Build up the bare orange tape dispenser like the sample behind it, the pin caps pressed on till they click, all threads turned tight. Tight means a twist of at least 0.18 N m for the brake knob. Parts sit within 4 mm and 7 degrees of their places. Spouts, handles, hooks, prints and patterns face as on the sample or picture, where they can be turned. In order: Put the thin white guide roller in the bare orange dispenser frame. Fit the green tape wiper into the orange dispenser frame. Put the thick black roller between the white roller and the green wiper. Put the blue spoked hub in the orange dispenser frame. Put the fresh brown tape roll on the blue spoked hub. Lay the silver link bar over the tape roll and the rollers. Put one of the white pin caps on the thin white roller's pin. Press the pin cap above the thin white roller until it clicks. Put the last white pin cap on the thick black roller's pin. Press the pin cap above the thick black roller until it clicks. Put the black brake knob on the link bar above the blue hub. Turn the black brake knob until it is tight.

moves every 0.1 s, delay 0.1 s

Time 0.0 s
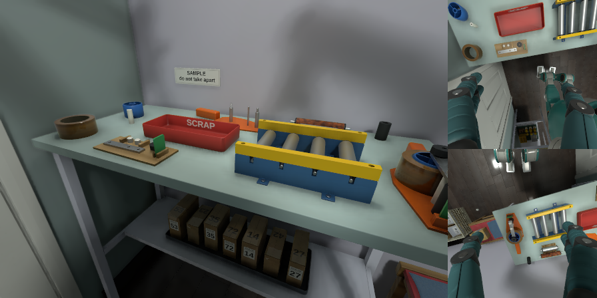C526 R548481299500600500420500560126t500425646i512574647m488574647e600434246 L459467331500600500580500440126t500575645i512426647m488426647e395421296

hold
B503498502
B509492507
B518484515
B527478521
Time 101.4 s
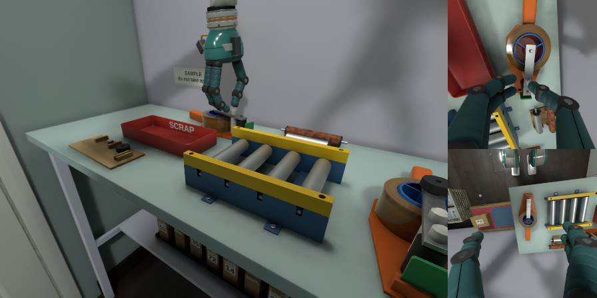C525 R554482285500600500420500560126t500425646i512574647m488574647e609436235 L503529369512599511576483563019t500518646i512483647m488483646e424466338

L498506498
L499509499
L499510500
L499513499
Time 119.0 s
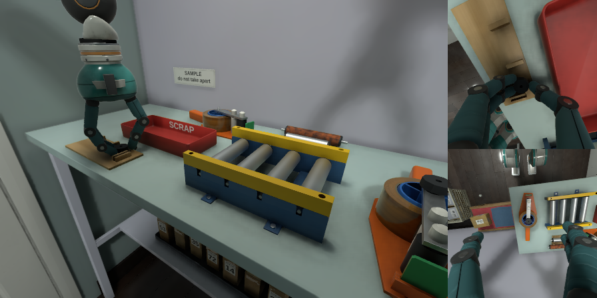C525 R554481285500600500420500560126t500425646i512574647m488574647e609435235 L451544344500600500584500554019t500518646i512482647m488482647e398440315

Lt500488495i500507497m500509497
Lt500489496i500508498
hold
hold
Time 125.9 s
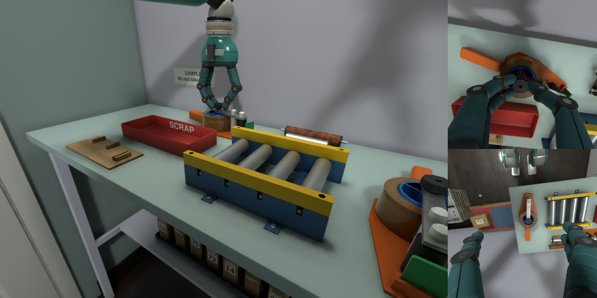C525 R554481285500600500420500560126t500425646i512574647m488574647e609435235 L498532382499600502576502435016t500516645i512483646m488484646e435470341

L499503499500557500500
L499503499500557500500
L498503500499557500500
L498503500499557500500
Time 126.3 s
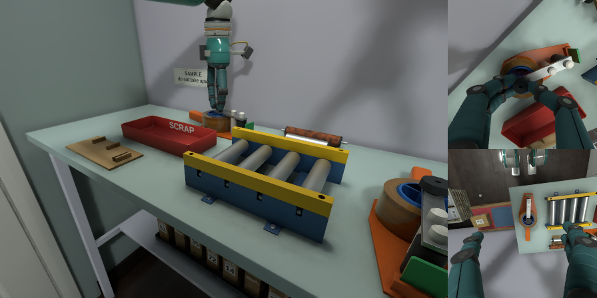C525 R554482285500600500420500560126t500425646i512574647m488574647e609436235 L498532382501600502501502400016t500516645i512483646m488484646e434470341

L499503500500557500500
L499503500500553500500
L499503500500534500500
hold
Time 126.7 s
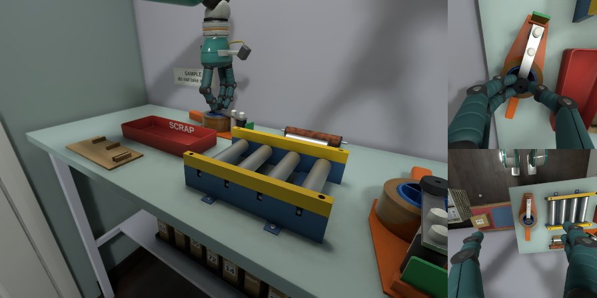C525 R554482285500600500420500560126t500425646i512574647m488574647e609436235 L497532382502600501428502431016t500516645i512483646m488484646e433470341

hold
hold
hold
L500501500t500492497i500507498m500506498
L500500500t500501500i500501500m500501500
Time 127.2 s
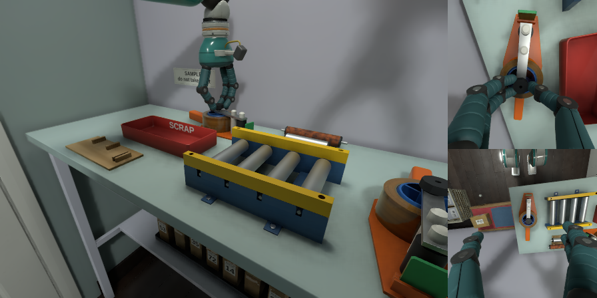C525 R554482285500600500420500560126t500425646i512574647m488574647e609436235 L497532382501600501427502432017t500517645i512482646m488483646e433470341

L500500499t500501500i500499500m500499500
Lt500502500i500497500m500497500
Lt500503500i500496500m500496500
L500500500499496500500t500507500i500494500m500494500
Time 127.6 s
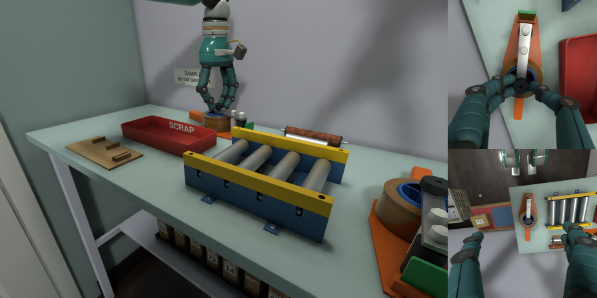C525 R554482285500600500420500560126t500425646i512574647m488574647e609436235 L497532382501600501427501431024t500520645i512479647m488480647e433470341

L500499500499476500500m500494500
L501497500499454500500i500497500m500496500
L501498500499444501500
L501499500499442501500
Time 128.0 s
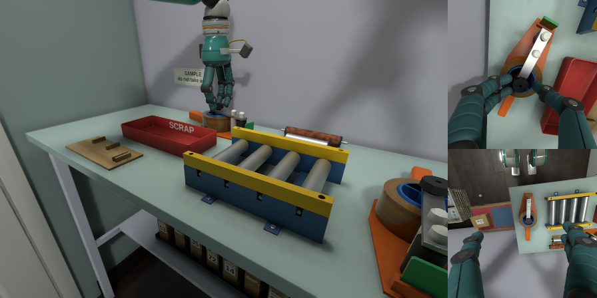C525 R554482285500600500420500560126t500425646i512574647m488574647e609436235 L497531382501600500476500403033t500525645i512475647m488475647e434470341

L501500500499441501500e501498500
L501500501499441501500
L501500501500441501500
L501500500500442501500
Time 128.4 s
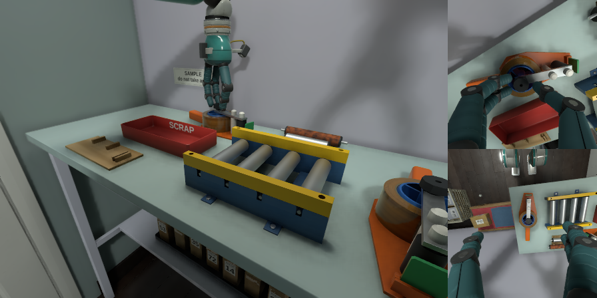C525 R554482285500600500420500560126t500425646i512574647m488574647e609436235 L498531382500600500569500427033t500526645i512475647m488475647e435470341

L501500500500442501500
L501500501500441500500
L500500501500442500500
L499500501500442500500
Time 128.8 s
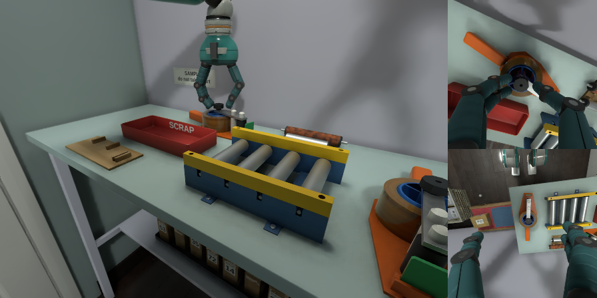C525 R554482285500600500420500560126t500425646i512574647m488574647e609436235 L498531383500600500600500507033t500526645i512475647m488475647e435471341

L500500501500441500500
L500501501499441500500
L499501501499442500500
L499500501500442501500e500497500
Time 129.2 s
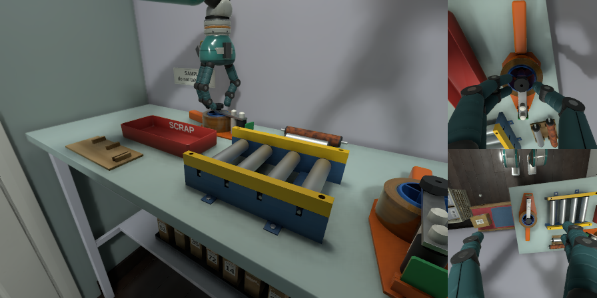C525 R554482285500600500420500560126t500425646i512574647m488574647e609436235 L498532383501600500558500582033t500526645i512475647m488475647e435471341

L499500500500441501500
L499500500500441500500
L499500500500442500500
L499500500500442500500
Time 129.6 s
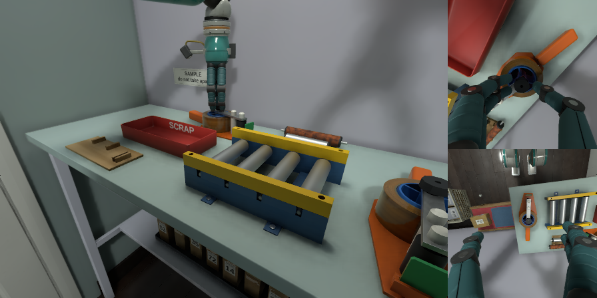C525 R554482285500600500420500560126t500425646i512574647m488574647e609436235 L497532383501600501484499599033t500526645i512475647m488475647e434471341

L499500499499441501500
L499500499499441501500
L500500499500441500500
L500500499500442500500t500497500i500504500m500504500
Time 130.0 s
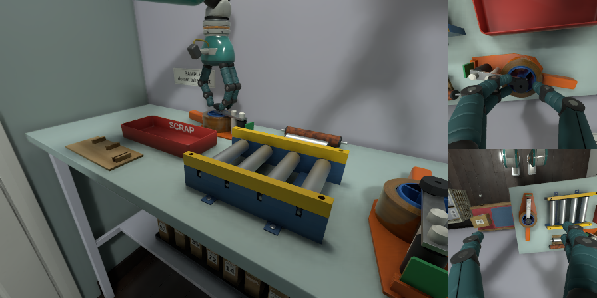C525 R554482285500600500420500560126t500425646i512574647m488574647e609436235 L497532383500600501413500549033t500526645i512475647m488475647e434472341

L500500500500442500500t500496499i500504499m500504499
L500500499500445500500t500497500i500503500m500503500
L500500499500466500500t500490500i500510500m500510500
L500500500500488500500t500497500i500502500m500502500
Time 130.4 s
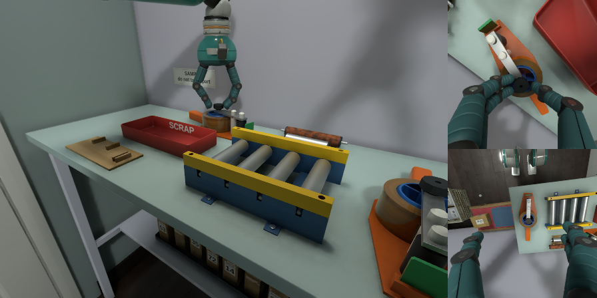C525 R554482285500600500420500560126t500425646i512574647m488574647e609436235 L497531382500600501402500479024t500521645i512480647m488480647e434472341

Lt500491497i500507498m500507498
Lt500487494i500509496m500511495
Lt500486494i500511496m500513496
L500500500500504500500t500485494i500511496m500513496
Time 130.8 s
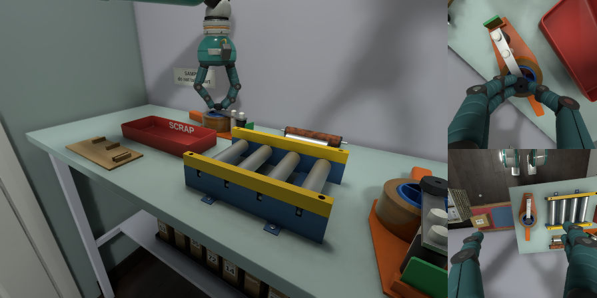C525 R553482284500600500421500561126t500425646i512574647m488574647e607436234 L497532382500600501402500478017t500517644i512484646m488482646e433473341

L500501500500525500500
L500502501500547500500
L500502501500557500500e500497500
L500503501500559500500
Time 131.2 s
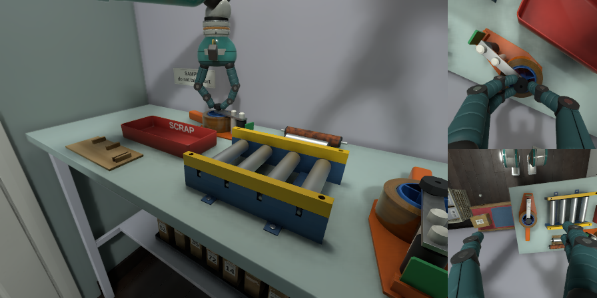C525 R554482285500600500420500560126t500425646i512574647m488574647e609436235 L497532383500600501406500535016t500517644i512484645m488483646e434472341

L500503501500559500500
L501503500500559500500
L501503500500559500500
L501503500500559500500
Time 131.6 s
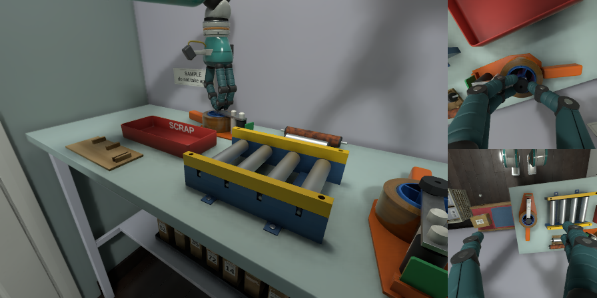C525 R554482285500600500420500560126t500425646i512574647m488574647e609436235 L497532383501600500479500598016t500517644i512485645m488483646e434471341

L501503500500559500500
L501503499500559500500
L501503499500559500500
L501503499500559500500
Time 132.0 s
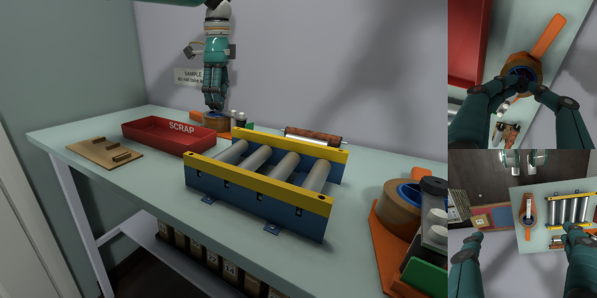C525 R554482285500600500420500560126t500425646i512574647m488574647e609436235 L498532383501600500554500584016t500517644i512485645m488483646e435472341

L501503498500559500500
L500503498500559500500
L500503498500559500500
L500503498500559500500e499497500
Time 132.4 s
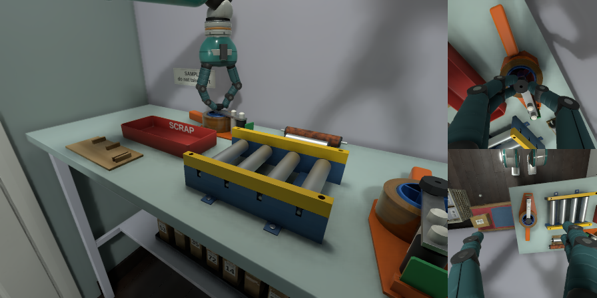C525 R554482285500600500420500560126t500425646i512574647m488574647e609436235 L498532383500600500600500500016t500517644i512485645m488483646e435472341

L499503498500559500500
L499503499500559499500
L499503499500559499500
L499503499500559500500
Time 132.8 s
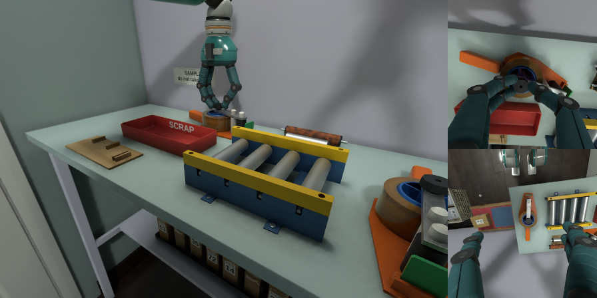C525 R554481285500600500420500560126t500425646i512574647m488574647e609435235 L498532382500600500563500422016t500517644i512485645m488483646e435470341

L498503499500559500500
L498503499500559500500
L498503500500559500500
L498503500500559500500
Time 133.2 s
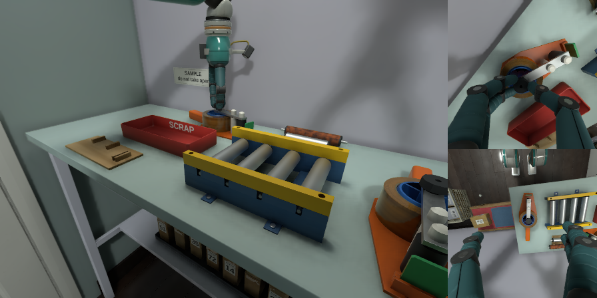C525 R554481285500600500420500560126t500425646i512574647m488574647e609435235 L497532382500600500478500402016t500517644i512485645m488483646e434470341

L498503501500558500500
L498503501500554500500
L499502501500534500500
hold
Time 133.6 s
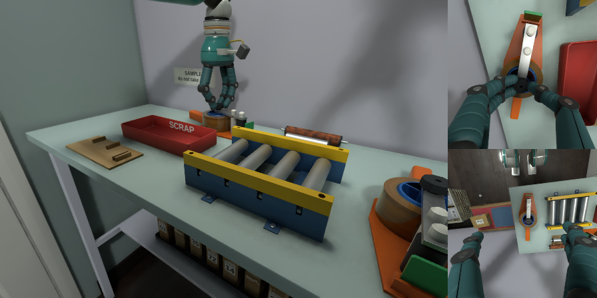C525 R554481285500600500420500560126t500425646i512574647m488574647e609435235 L497532382500600501425500434016t500517644i512485645m488483646e434470341

L499503500500502501500
hold
hold
L499500501t500493498i500505499m500507498
L499498501t500499500i500501500m500501500
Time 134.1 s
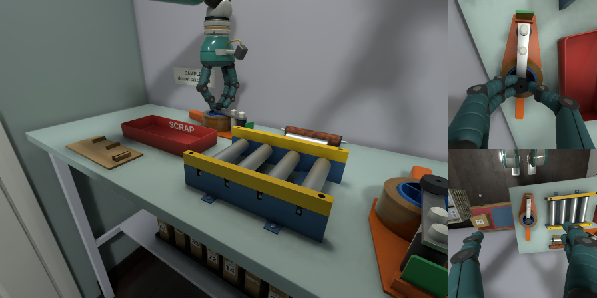C525 R554481285500600500420500560126t500425646i512574647m488574647e609435235 L497532382499600501424500435016t500517644i512484645m488483646e434470341

Lt500501500i500499500m500499500
L500499500t500502500i500497500m500497500
Lt500503500i500496500m500496500
L500500500500496500500t500505500i500495500m500495500
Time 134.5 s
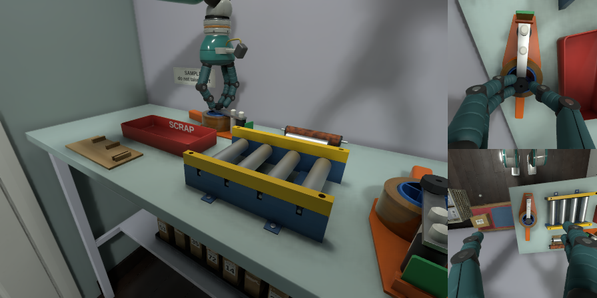C525 R554481285500600500420500560126t500425646i512574647m488574647e609435235 L497531382499600501425500434022t500520645i512482646m488480647e434470341

L500500500500475500500t500505500i500495500e500497500
L501500499500453500500t500504500
L501500499500443500500i500497501
L501501499499441500500
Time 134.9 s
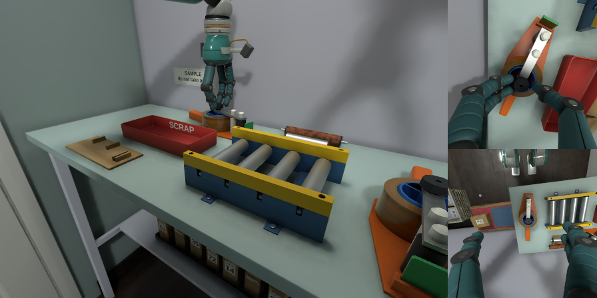C525 R554482285500600500420500560126t500425646i512574647m488574647e609435235 L497531382499600500485500401031t500525645i512476646m488476647e434470341

L501500500500441500500
L501500500500442500500t500501500
L501500500500442500500
L501500501500441500500
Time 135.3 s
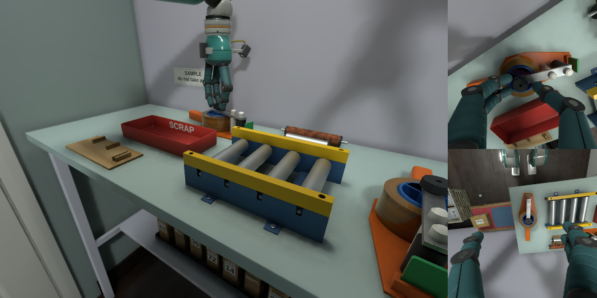C525 R554482285500600500420500560126t500425646i512574647m488574647e609435235 L498531382500600500558500419033t500525645i512476647m488476647e435470341

L501501501500441500500
L501501501500441500500
L500500501499441500500e500497500
L500500501499441501500
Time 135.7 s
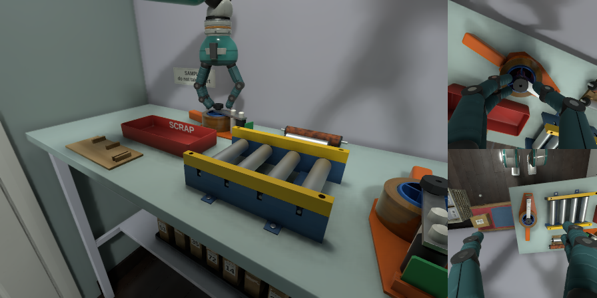C525 R554481285500600500420500560126t500425646i512574647m488574647e609435235 L498532382501600499600499495033t500526645i512476647m488476647e435470341

L500499501500441501500
L499500500500441501500
L499500501500441500500
L499500501500442500500
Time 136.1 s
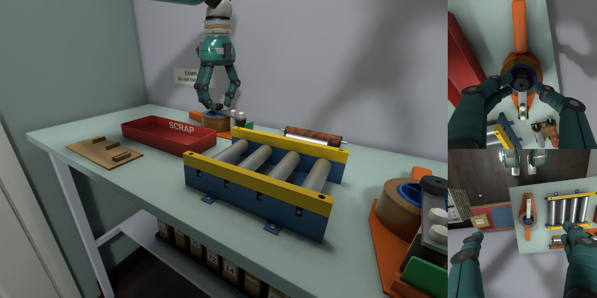C525 R554482285500600500420500560126t500425646i512574647m488574647e609436235 L498532383501600500566500575033t500526645i512476647m488476647e435471341

L499500500500442500500
L499500500500441501500
L499500500500441501500
L500500500500441500500
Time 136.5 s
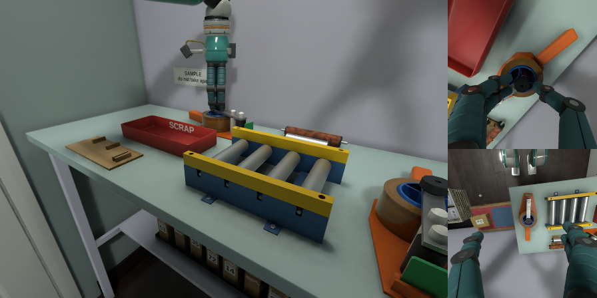C525 R554482285500600500420500560126t500425646i512574647m488574647e609436235 L497531383500600501484499599033t500526645i512476647m488476647e434471341

L499501499500441500500
L499501499499441500500
L499500499499441500500
L500500499500442500500t500497500i500503500m500503500
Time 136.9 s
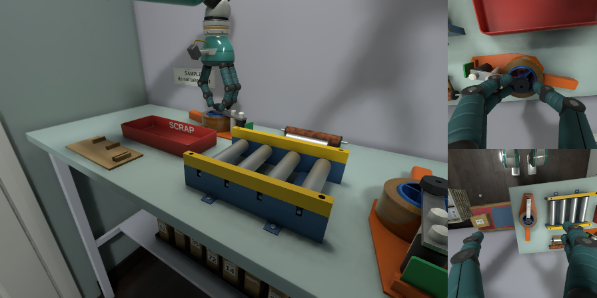C525 R554482285500600500420500560126t500425646i512574647m488574647e609436235 L497532383500600500408500539033t500526645i512476647m488476647e434472341

L500500499500442501500t500498500m500502500e500497500
L500500499500445501500t500493498i500506498m500506498
L500499500500465500500t500495501i500505500m500507500
Lt500491501i500505500m500509500
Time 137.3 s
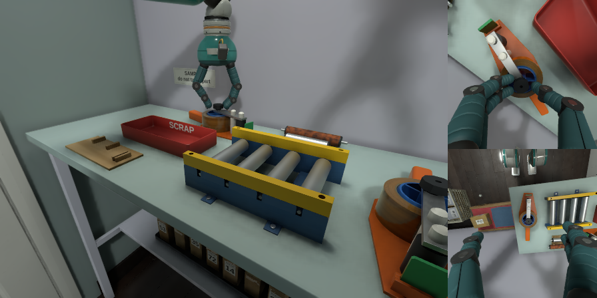C525 R554482285500600500420500560126t500425646i512574647m488574647e609436235 L497532382499600501402500478023t500520644i512480646m488481646e434471341

Lt500498501m500503501
L500500500500500500500t500501500i500505500m500498500
L500501500i500505500
Lt500496499i500501500m500504499
Lt500490497i500505498m500508498
L500500500500504500500
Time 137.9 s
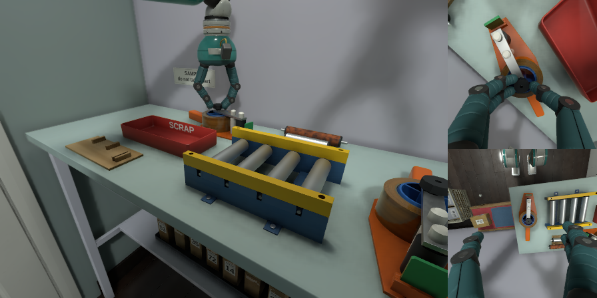C525 R554482285500600500420500560126t500425646i512574647m488574647e609436235 L497532382500600500403500477018t500518645i512484647m488482647e434471341

L500501501500525500500t500490497i500507497m500508498
L500502501500547500500t500489496i500508497m500510497
L500503501500556500500t500488496i500508497
L501503501500558500500t500486494i500509496m500511496
